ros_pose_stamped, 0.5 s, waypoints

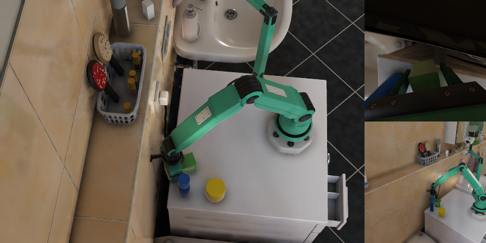R 453 -160 29, 4 -1 -100, -33 -94 0, 72. Camera 880 459 1969, -27 -35 -90, -78 63 -1
pose: {position: {x: 0.4535, y: -0.1604, z: 0.0289}, orientation: {x: 0.986, y: -0.168, z: 0.020, w: 0.003}}
gripper: {position: 0.0723}

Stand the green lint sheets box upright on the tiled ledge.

pose: {position: {x: 0.4276, y: -0.1515, z: 0.0370}, orientation: {x: 0.937, y: -0.160, z: 0.306, w: 0.054}}
gripper: {position: 0.0693}
